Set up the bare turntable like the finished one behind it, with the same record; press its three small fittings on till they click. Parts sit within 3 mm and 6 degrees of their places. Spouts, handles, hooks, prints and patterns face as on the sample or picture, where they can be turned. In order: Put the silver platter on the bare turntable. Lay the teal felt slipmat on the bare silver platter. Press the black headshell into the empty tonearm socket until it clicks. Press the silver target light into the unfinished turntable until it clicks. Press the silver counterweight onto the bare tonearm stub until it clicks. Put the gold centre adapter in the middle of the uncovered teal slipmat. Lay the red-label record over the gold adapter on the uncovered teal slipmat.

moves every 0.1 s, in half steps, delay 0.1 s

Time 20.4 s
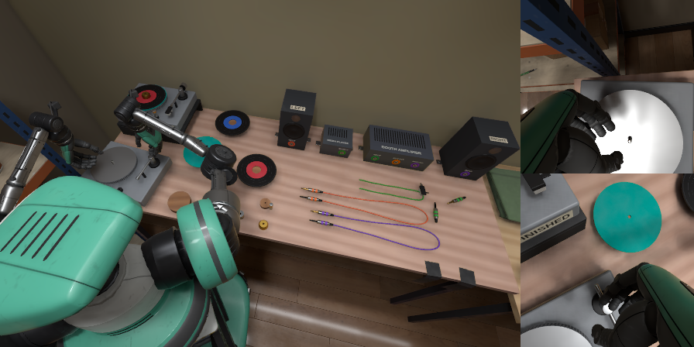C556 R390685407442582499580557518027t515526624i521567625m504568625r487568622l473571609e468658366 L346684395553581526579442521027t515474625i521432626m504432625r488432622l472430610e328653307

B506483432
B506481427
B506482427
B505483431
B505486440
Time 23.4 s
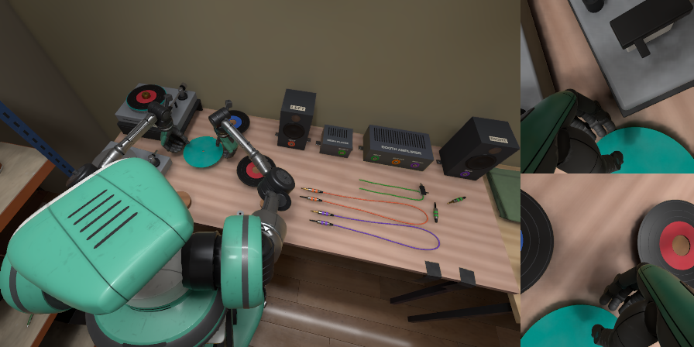C556 R459710424446581520581557486027t515526624i521567625m504568625r487568622l473571609e512666349 L416707429558581504581442490027t515474625i521432626m504432625r488432622l472430610e367661349

R496528500 L500528500
R494530500 L502530500
R492524500500498502500 L506524500500500502500
R488514500e496498502 L510514500
R488506500500500500500 L512506500
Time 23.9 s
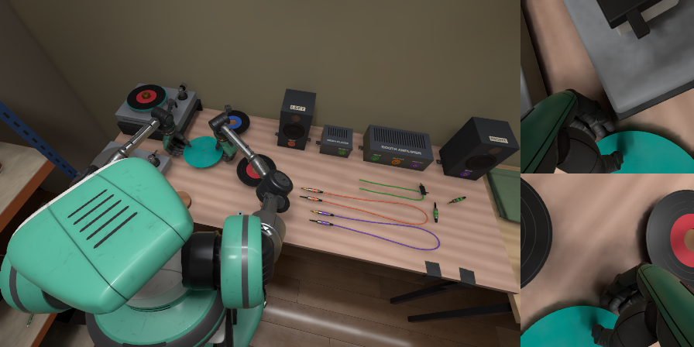C556 R457716424445581520580558487027t515526624i521567625m504568625r487568622l473571609e511668348 L417714429558581504581443490027t515474625i521432626m504432625r488432622l472430610e369663348

R490502500 L510504498
R494500500 L506502498
hold
R500500500
hold
R500498500t500502500i500498500m500498500r500497500l500497500 Lt500497500i500504500m500502501r500503500l500503500
R500494500t500504500i500496500m500496500r500495500l500495500 L500492500t500494500i500507500m500504501r500505500l500505500
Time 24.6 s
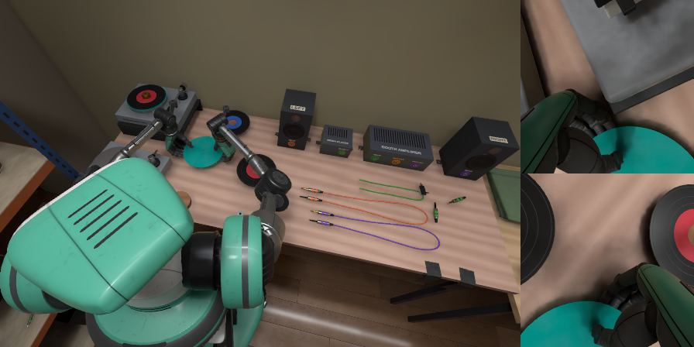C556 R456717424445581520581558487026t515526624i521567625m504567625r487568622l473571609e509668349 L418715429558582504581443490027t515474625i521432626m504432625r488432622l472430610e370664349

R500486500i500496500m500496500r500495500l500495500 L500484500m500505500r500505500l500506500
R500472500t500504500i500496500m500495500r500495500l500495500 L500472500t500495500i500506500m500506500r500505500l500506500e492484504
R498458502500498500500t500503500i500496500m500496500r500495500l500495500 L500460498500498500500t500499499i500502499m500501499r500505500l500505500
R496444508500492500500t500503500i500496500m500495500 L496444498500494500500t500493498i500506498m500502499r500507500l500506500
R494434514500488500500t500499500i500499500m500501500r500497500l500496500 L494434498500490500500t501485495i499509497m500503498
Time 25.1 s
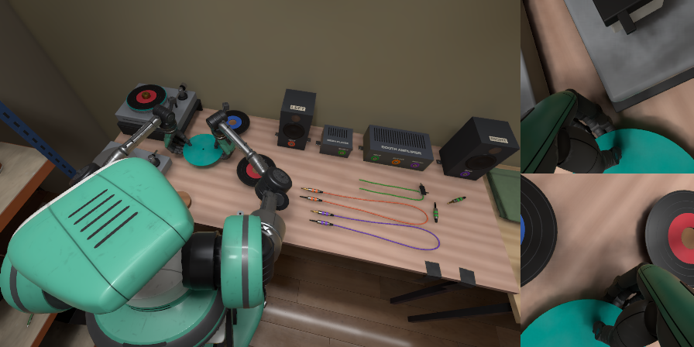C556 R456712424445581520581558487017t515531624i521563625m504562625r487561622l473564609e510666349 L418710429558582504581443490014t515468625i521439626m504438626r488439622l472438610e369661349

R492426520500484500500t501511497i500494498m500498499r500497500l500497500 L494426498500484500500t502478492i499512496m500506498
R492422526500482500500t502522492i499489496m500496498 L492422498500480500500t502478491i499513495r500504498
R490420528500480500500t503526489i499486494m500494497r501495498l500498499 L492422496500480500500t502482494i499515495m500504499r501506497l500501500
R488422526500478500500t502521492r501493497l501497499 L492422496500480500500t501487495r501507497
R490426524500480498500i500483494m500494498e476434516 L494426496500480502500t500490497i499513496m500504498
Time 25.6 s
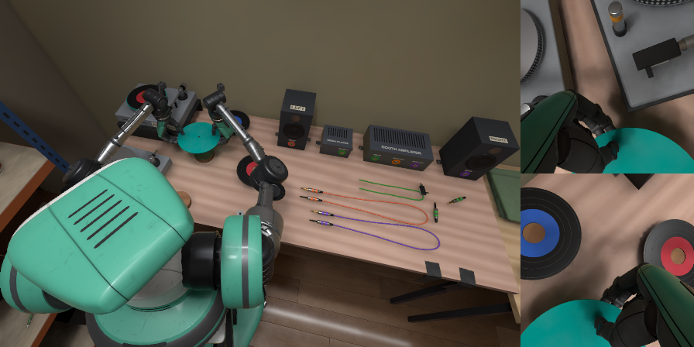C556 R454693430442581512581558499009t516537622i520562625m504559624r487559622l472560610e505656354 L416691429557581512582442502006t516461622i521439626m504440624r487442622l472442610e367655351

R492434522502482498500t500515495r501495498e478432516 L494432498500482502500t500493498i500512496r500505498
R494450518502488498500t499514495 L498450498500488502500t499495498i500511496m500502498
R494468510500492496500t498513496i499486496 L500466498498492502500t499496499i500510496m500502499r500503499
R496486504500496496500t498510497i499488496m501496498l500499500 L500484500t499497499i500509497m500501499
Rt497508497i499489496m501497498r500497499
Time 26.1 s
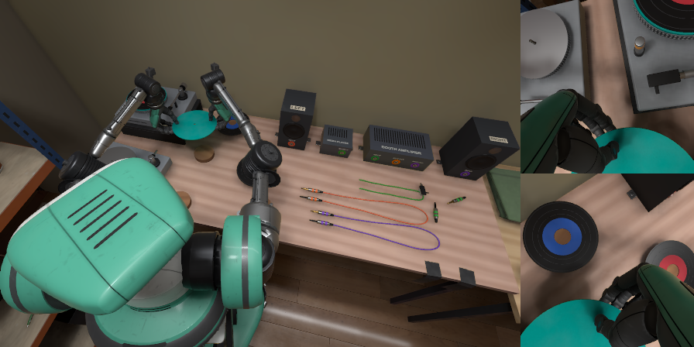C556 R452678435440580504580559510007t517539622i521562626m504558624r488557621l473559609e500643357 L415676428555581520580442513007t516461622i521439626m504441624r487443622l472443610e368650352

Rt497506498i500490496 Lt499496499i499513496m500502499r501504498
Rt497504499m500498499
Rt496504499i500490497 L502498498 B500500501
Rt496506498i499487495 Li500510496 B499502508
Ri499486495m500496498 B497505522
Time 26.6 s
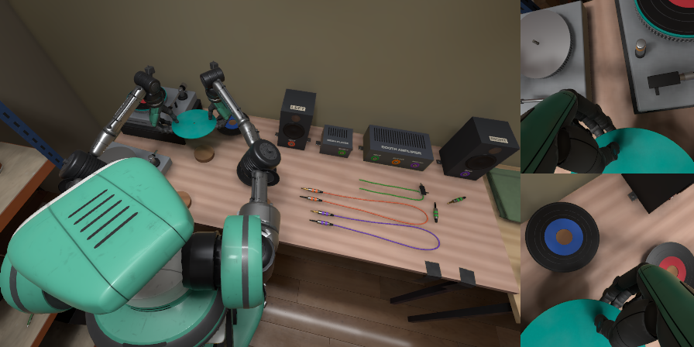C556 R452677435440580503580559510008t517538622i521563626m504558625r487557622l473559609e499642357 L414675428555581520580442514007t516462623i521439626m504441624r487444622l472443610e368649352

Rl501499500 B495509539
Ri500487496r501496498 B493512553
Rt496507498 Li499512496r500503499 B492515564
B491516571
B490516574
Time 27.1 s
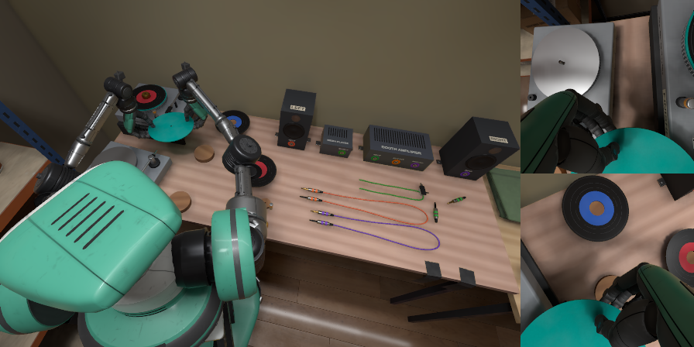C556 R424678432440580494578559522007t517538622i521562626m504558625r488557622l473559609e482642362 L387676420551581528578442525007t516462623i521439626m504441624r487443622l472443610e353649338

Rt495506498i500489496r500497499 B490515572
B491514566
B493513556
Rt495505499 L504500502500500502500 B495510543
Lt498496499i499511496 B497506527
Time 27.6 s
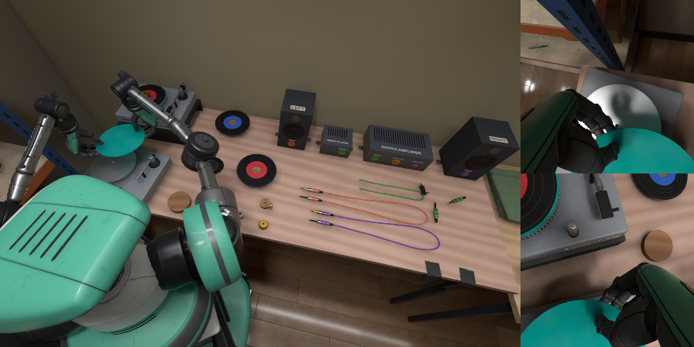C556 R378677418444580480570559540007t517538622i521562626m504558625r487557622l473559609e452642364 L346675397543581539569442543007t516463623i521439626m504441624r487443622l472443610e332649310

B499502512
hold
hold
Rt495504498i499490496m500497498r501496498 L504498502
Rt495504499
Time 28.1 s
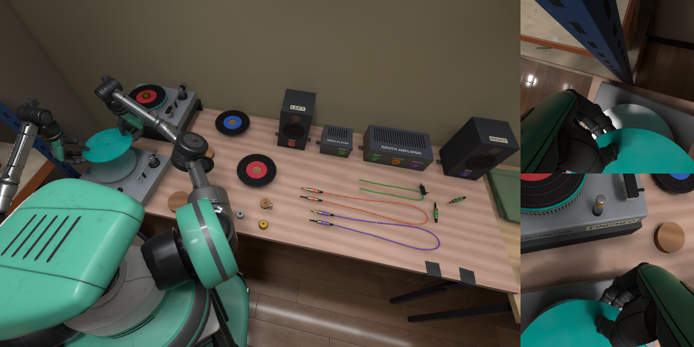C556 R370677415445580478568559543007t517538623i521562626m504558625r487557622l473559609e446642364 L339676393541581542567442547008t515463623i521439626m504441624r487443622l472443610e329649304

Rt495503499
Rt495505498i500486495m500496498l501498499
Rt495506498i500485495
hold
Rt495508498m501496498l501499500
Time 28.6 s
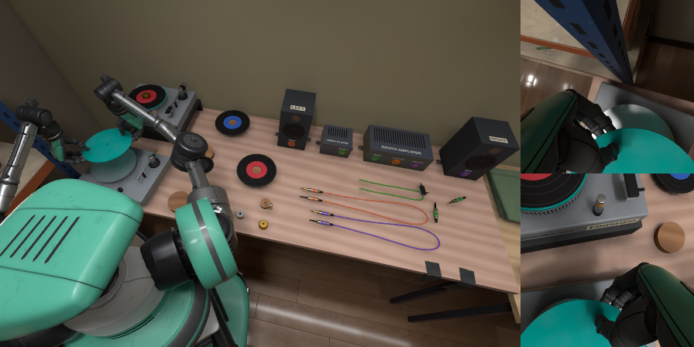C556 R370677414445580478568559543007t517538622i521562625m504558624r488557622l473558609e446642364 L338676392541581542567442547008t515463623i521439626m504441624r487443622l472443610e329649304

hold
R496508496504500498500i500487496 L498506498500500502500
R492522494t495507498i500488496 L494518496502500504500
R486540490508500500500 L488538492506500504500
R478556486510500502500t495505498i499489496 L482554488508502506500
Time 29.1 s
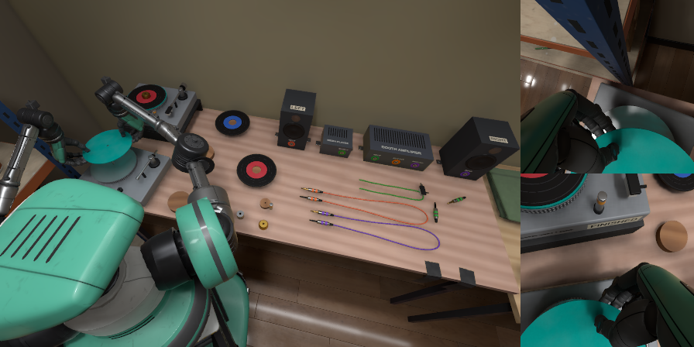C556 R369680414444580479568559544007t517538623i522562626m505558624r488557622l473558609e446643364 L338678392540581543567442546008t515463623i521439626m504441624r487443622l472443610e328650303

R476562484510500502500m500497498r500497499 L480562486508502506500
R478562486510498502500t495504498i499490496 L482560488506500506500
R486554490t495504499i499489496 L488550492504500504500
R494544494t495505498i499487495 L496540498
R498532498t495507498i500485495m500496498r500496498 L500532500
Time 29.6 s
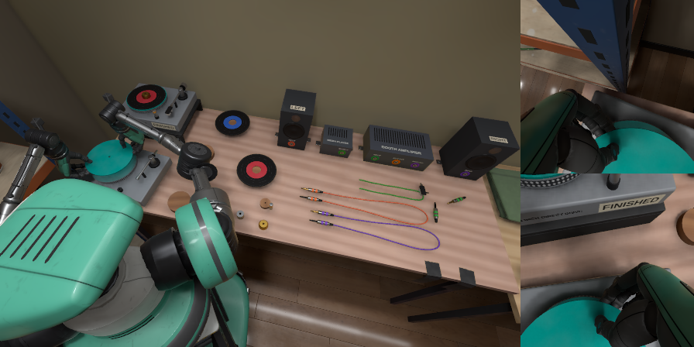C556 R364694412442579483566558548008t517538622i521562626m505558624r487557622l473558609e448652363 L333693390538579548569441542008t515463623i521439626m504441624r487444622l472443610e324660295

R498526498t495508498m500495498 L502526500m501503498r501504498
R498520498 L502518500
R498516496i499486495m500496498 L500512500
R498510496i499488496 L502506500
Rt500510496i499491496m500499499r501498499l499500500 Lt500493498i500512496m500502499r501503499
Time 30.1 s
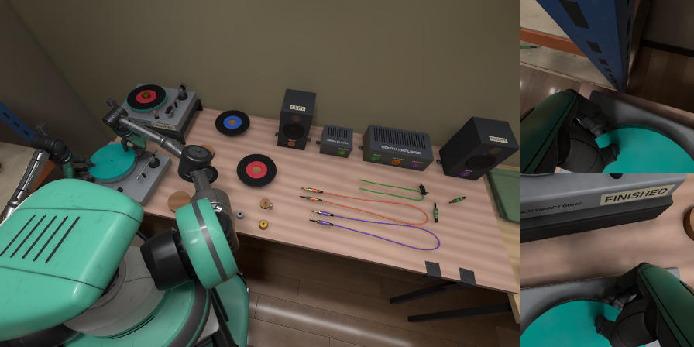C556 R364699411441579483565559548007t517537623i522561626m504557624r487556621l473558609e448655363 L333698389538579548569441542008t515464623i521439626m504441623r487444621l472443610e324662294

Rt500509497i499491497
Rt500508497i499491497
Rr500498499l500499500
R502504502t500503499i500495499m500499500r500499500 L502504502t500497499i500505498m500501499r500501499
Rt500499500i501500500m500499500r499500500l501500500 L500504500t499500500i500499500m500499500r500499500
R504504504i500501500m500501500r500501500l500501500 L498504500t500501500l500499500
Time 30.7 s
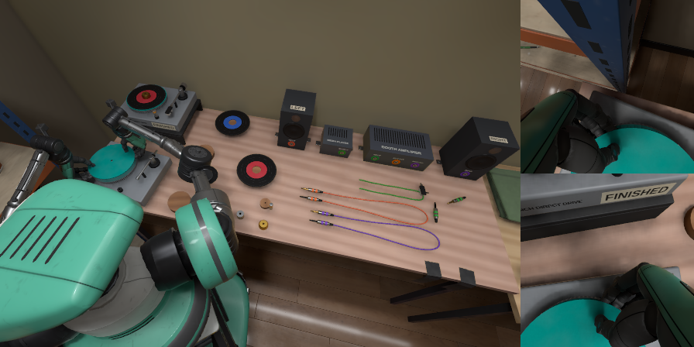C556 R364699411442579483565558548008t517538622i521563626m504558625r487557622l472558609e448655363 L333698389538579548569441542008t515464623i521440626m504441623r488444621l472443610e324663294

R506504506t500498500i500502500m500502500r500502500l500503500 L496502498t500502500i500498500m500498500r500498500l500498500
R510504508502502498500t500498500i500504500m500503500r500503500l500504500 L494500496t500503500i500498500m500498500r500498500l500497500
R512504508t500498500i500505500m500504500r500503500 L492500494t500504500i500497500m500497500r500497500l500496500
R512502506i500506500m500505500l500502500 L492500494
R510496506t500499500i500503500m500505501r500503500 L492494494
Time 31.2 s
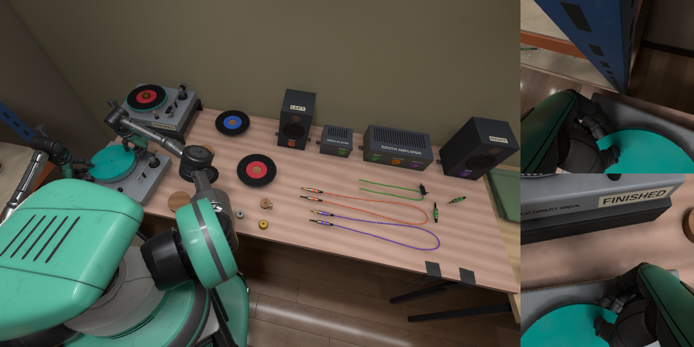C556 R366700412442580484566557548012t517535622i521564626m504559624r487559621l473562609e448655363 L332698389538579548569442542014t515467623i521436626m504438624r488441621l472440610e323663293

R506484506t500501500i500501500m500504501 L492484496r500498500l500498500
R504470504t499498501i500499500r500505500l500504500 L494470496t500501501r500496500l500497500e492482500
R504456500t499497501i500498500l500505500 L498456496t500502501m500499501r500495500l500494500
R504444500t499496501 L500444498t500502501
R502454500t499496501e500474506 L500454500t500502500m500498501l500497500
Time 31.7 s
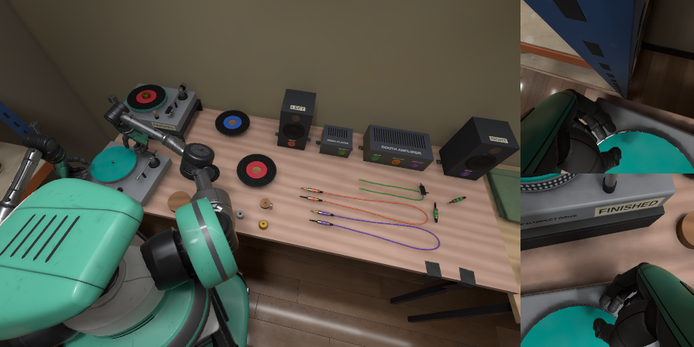C556 R367695413442580484566557548018t516533623i521567626m504565625r487564621l473566609e449653364 L330693388538579548569442542018t515469624i521435626m504437624r488436622l472435610e322660293

R500476500 L500476500
L500496500t500501500
L500500500
hold
Rt499498501i500502501m500501501
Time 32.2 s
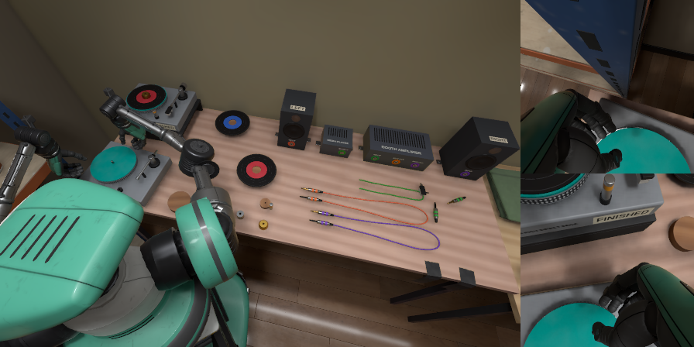C556 R367689414442580484567557548021t516529624i521565626m504565625r487565621l473568609e449650364 L330687388538579547569442542021t515471624i521435626m504435625r488434622l472432610e322658294

Rt499489502i501513502m500508502r501494497l500498499
Rt499475502i502525502m500522503r502479482l503486493
Rt500466500i502530500m501533501r502475465l506473477
Rt501470497i502527497m502528500r502481456l506474460
Rt501481496i501517496m502522497r501495467l503486461
Rt500492498r500501481l501497476
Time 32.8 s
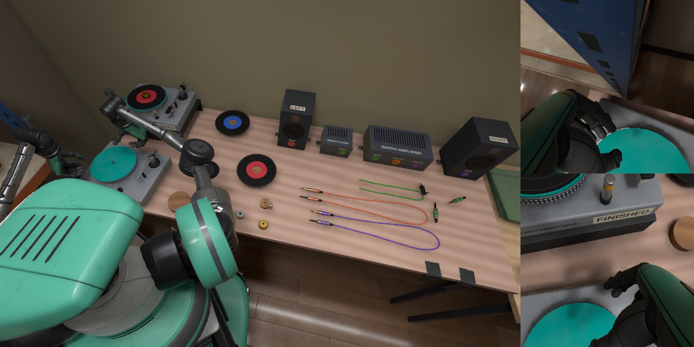C556 R367689414442580484566557548086t515496625i523598627m505595628r489539587l479541587e449650364 L330687388538579547570442542022t515471624i521435626m504435625r488434622l472432610e322658294

Ri500503499r500502493l499502491
Rt500503501i500499500m500501499r500500495l500501496
R506498500502496500500t500510501i500494501m500494500l500501497 L500496498500502502500
R518494500506492500500t500511501i500488501m500488500r500500498 L502492496502508506500
R540488501514484500500t500512500i500487500m500487500 L504486494506516512500
